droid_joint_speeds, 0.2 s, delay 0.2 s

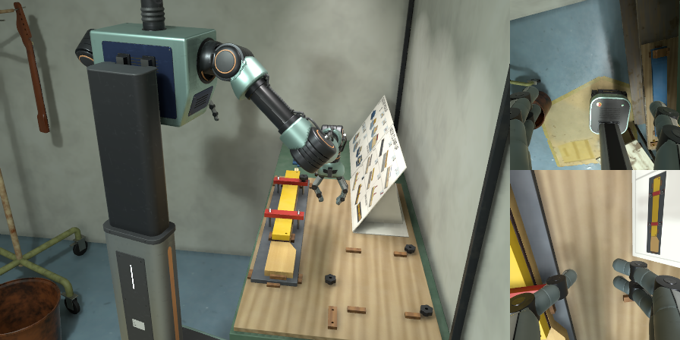R joints -17 51 103 46 -81 89, 352 -466 135, 1 -3 -100, 20 -98 3, 42, tips 0 -30 146, 12 29 147, -12 29 147. L joints 38 -7 76 -6 -114 92, 593 181 278, 0 0 -100, 0 -100 0, 126, tips 0 75 145, 12 -74 147, -12 -74 147. Torso joints 890. Base. Camera -1102 -833 936, 83 37 -42, 41 -91 0

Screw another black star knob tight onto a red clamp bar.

[-0.60, 0.47, -0.36, 0.43, 0.86, -1.66, 0.66, 0.000, 0.000, 0.000, 0.000, 0.000, 0.000, 0.000, 0.000, 0.000, 0.00, 0.00, 0.00, 0.00, 0.00, 0.00, 0.00, 0.000, 0.000, 0.000, 0.000, 0.000, 0.000, 0.000, 0.000, 0.000, 0.000, 0.000, 0.000, 0.00]
